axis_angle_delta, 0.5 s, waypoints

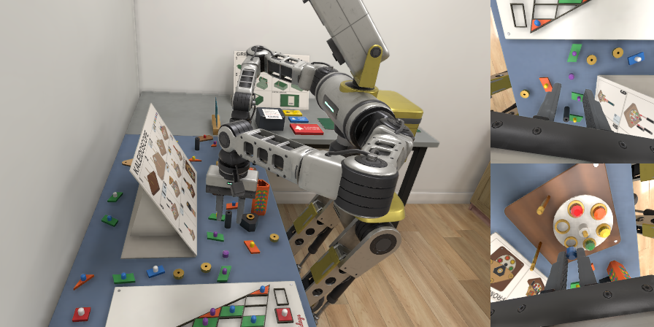R 345 -128 82, 5 24 -97, -97 22 0, 16. L 401 240 151, 0 0 -100, 98 -22 0, 35. Base. Camera 489 899 675, -15 -86 -49, -99 12 9

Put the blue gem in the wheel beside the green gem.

right position: 0.2 0.3 -1.3; rotation: -0.51 -0.82 -0.28 0.1; gripper: 1.2
base: 0.0 0.0 0.0
